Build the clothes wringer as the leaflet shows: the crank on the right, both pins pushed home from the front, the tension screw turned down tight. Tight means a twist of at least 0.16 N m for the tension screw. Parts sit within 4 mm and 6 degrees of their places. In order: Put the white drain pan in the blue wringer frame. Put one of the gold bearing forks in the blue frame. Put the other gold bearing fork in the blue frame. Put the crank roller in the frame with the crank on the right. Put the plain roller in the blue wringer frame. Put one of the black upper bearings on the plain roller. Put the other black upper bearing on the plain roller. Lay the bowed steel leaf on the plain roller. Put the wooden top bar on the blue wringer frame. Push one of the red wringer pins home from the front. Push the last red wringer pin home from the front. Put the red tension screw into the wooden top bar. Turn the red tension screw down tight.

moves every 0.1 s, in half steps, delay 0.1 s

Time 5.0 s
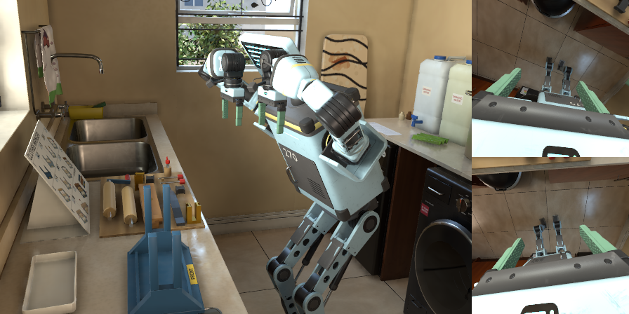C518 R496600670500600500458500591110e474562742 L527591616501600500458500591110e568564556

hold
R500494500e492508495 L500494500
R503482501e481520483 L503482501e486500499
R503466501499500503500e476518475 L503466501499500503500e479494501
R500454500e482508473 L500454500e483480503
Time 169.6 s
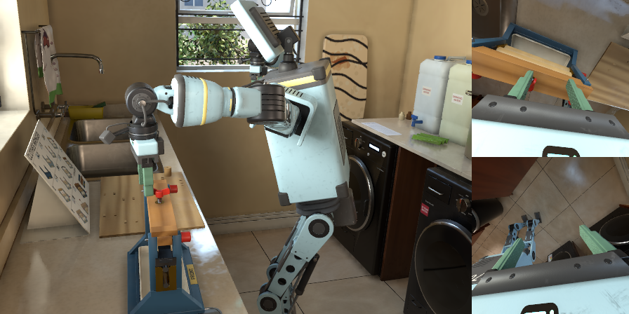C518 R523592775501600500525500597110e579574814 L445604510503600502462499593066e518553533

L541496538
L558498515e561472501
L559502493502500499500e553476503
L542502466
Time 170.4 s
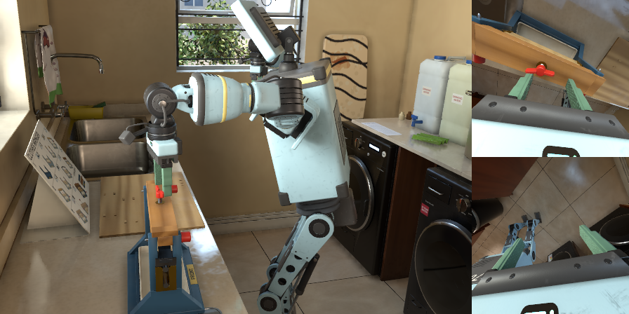C518 R524592776501600500525500597110e579574815 L454603505502600502461499592065e524552533

L442492500
L464478503
L493466497
L522474489
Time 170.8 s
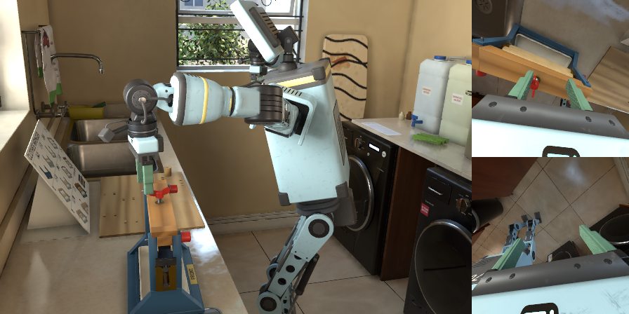C518 R523592776501600500525500597110e579574815 L447599504502600502461499592066e516554534

L538492486
L538500486
L532502488
L518502494
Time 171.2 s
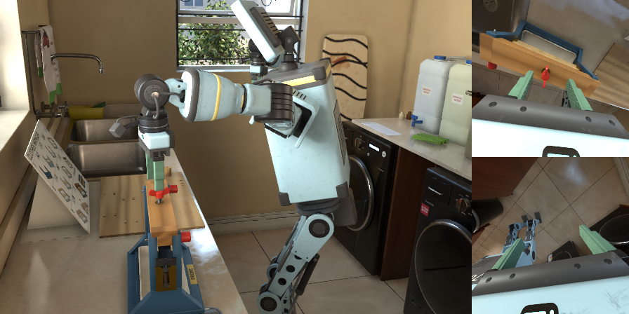C518 R524592776501600500525500597110e579574815 L454598501502600502461499592066e523553533

L506500499
hold
hold
L499512498500496500482
L498524497500490500471
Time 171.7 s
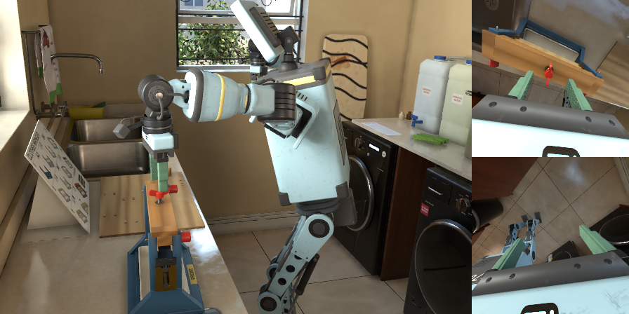C518 R524592776501600500525500597110e579574815 L455599501502600502461499592066e524553532

L498528497500492500500
L499524498500494500480
L500522500
L501520502
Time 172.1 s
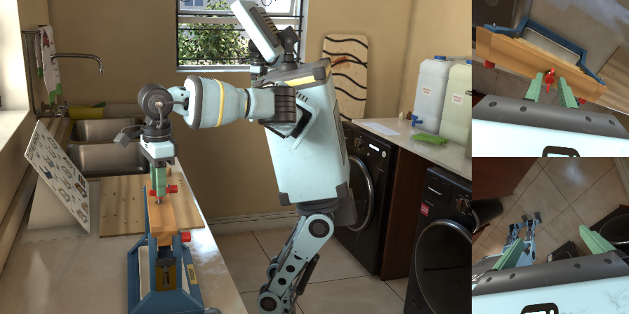C518 R524592776501600500525500597110e579574815 L455604500502600502456499590030e524555532

hold
hold
hold
L500500500500500500470
hold
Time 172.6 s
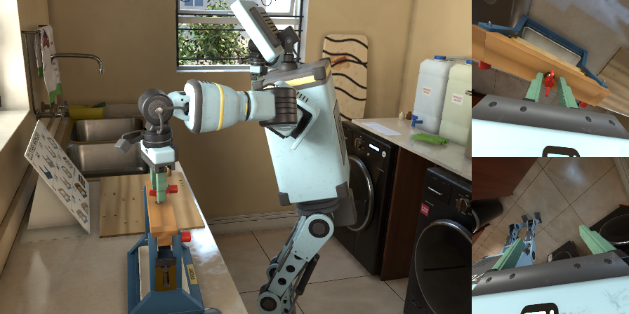C518 R524592776501600500525500597110e579574815 L455606501502600502456499590030e525555532

hold
hold
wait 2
L500500500
hold
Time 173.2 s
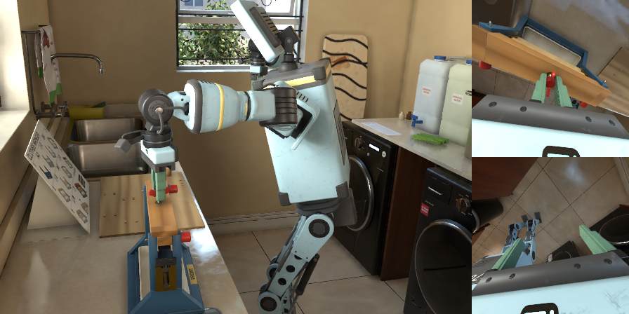C518 R524592776501600500525500597110e579574815 L455606501502600501456500590017e525555532

L500500500500522500500
L500500500500560500500e500502500
L500500500500586500500
L500500500501594502500
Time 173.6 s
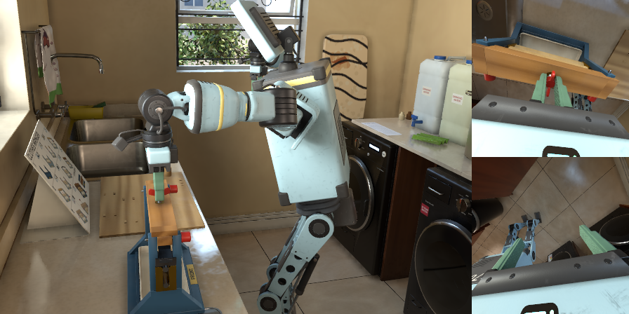C518 R524592776501600500525500597110e579574815 L455606501502600501492499600017e524556531

L499500498501596502500
L499500498500596500500
L499500498500596500500
L500500500500596500500
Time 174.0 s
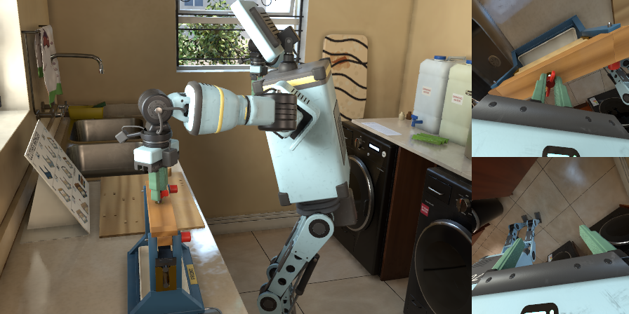C518 R524592776501600500525500597110e579574815 L455606501503600501560498580017e524559531

L499500498501596502500e502500499
L499500498501596502500
L499500498499596503500
L497500499498598501500
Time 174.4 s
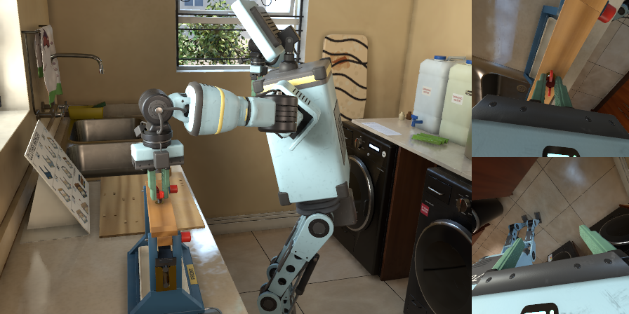C518 R524592776501600500525500597110e579574814 L455606501502600501598498521017e525560530

L499500498498588501500
L497500499500572500500
L497500499500550500500
hold
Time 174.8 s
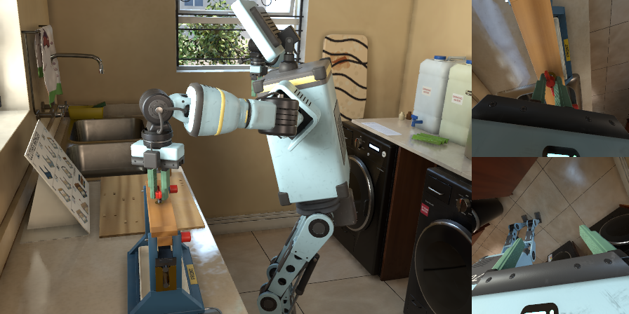C518 R524592776501600500525500597110e579574814 L455606501502600500595498469017e525561530

L497500499501506502500
hold
hold
L497500502501502502523
hold
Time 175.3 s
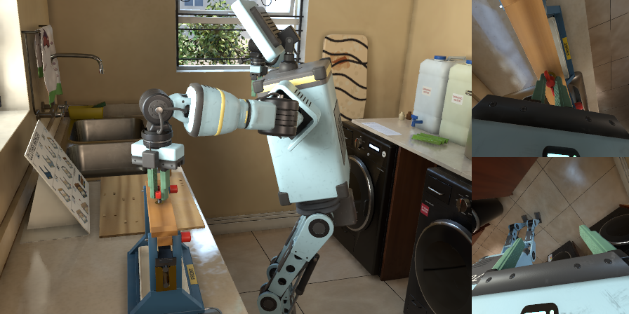C518 R524592776501600500525500597110e579574814 L455606501502600500594498467019e525561530

hold
hold
L502490499500500500505
L502470499
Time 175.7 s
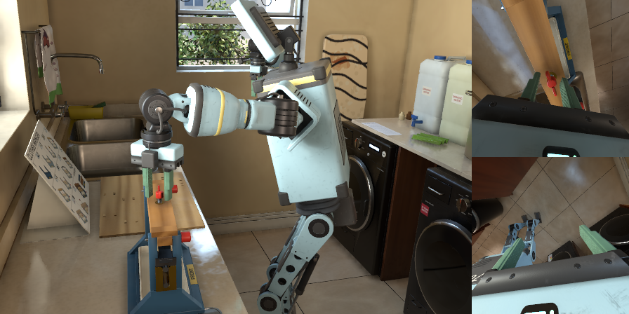C518 R524592776501600500525500597110e579574814 L454606501501600500594499466045e525561530

L503454501500500500507
L505448501e497480507
L525454506498500501512e522468506
L554468512e558466503
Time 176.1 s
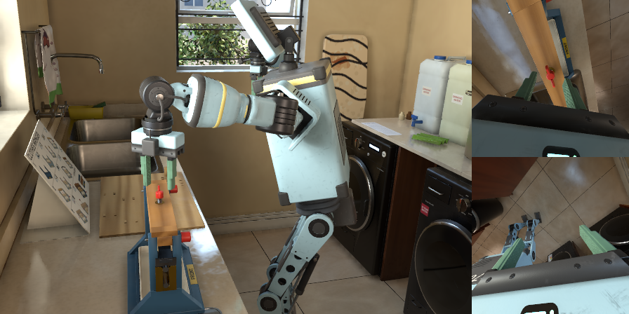C518 R524592776501600500525500597110e579574815 L455596501501600500594499466058e526557531

L575480516500500500511e578472502
L579486516e583476507
L569490515502500499505
L551494512
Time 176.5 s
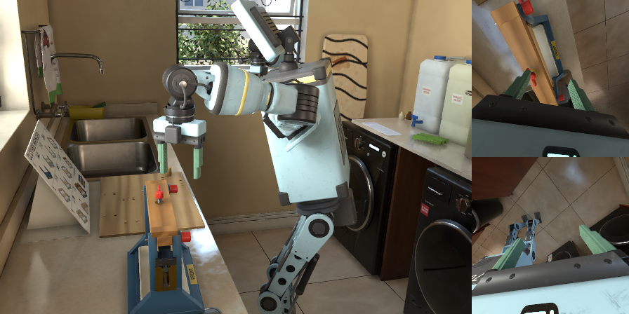C518 R524592776501600500525500597110e579574814 L471592504501600499594499466080e543551532

L530496508
hold
hold
hold
